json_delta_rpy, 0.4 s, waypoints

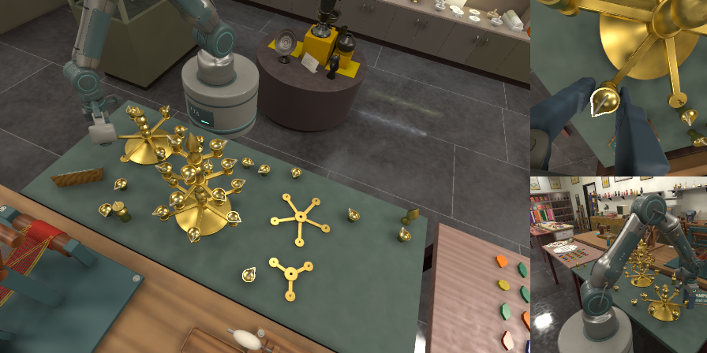R 527 -91 75, 1 3 -100, 47 88 3, 37. Base. Camera 874 710 878, -53 -26 -81, -54 84 9

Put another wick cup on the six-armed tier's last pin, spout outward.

{"arm": {"position": {"x": 1.3, "y": 2.5, "z": -0.7}, "rotation": {"roll": 0.0, "pitch": 0.1, "yaw": 0.0}, "grip": 0.49}}
